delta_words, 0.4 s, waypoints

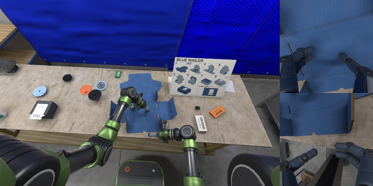R 98 854 221, -40 90 19, 92 39 8, 40, tips 0 -29 130, 12 28 130, -12 28 131. L 0 874 410, 0 100 6, 97 1 -26, 71, tips 0 45 144, 12 -43 145, -12 -44 145. Base. Head 3 57. Camera 1792, 0 84 54, 100 0 0

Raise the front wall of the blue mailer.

R right 11 up 11 away 29 tipnear 2 ccw 4 open 1t500500500i500500500m500500500 L left 2 down 13 near 2 tipaway 0 close 3t500496501i500500500m500499501 B500500500
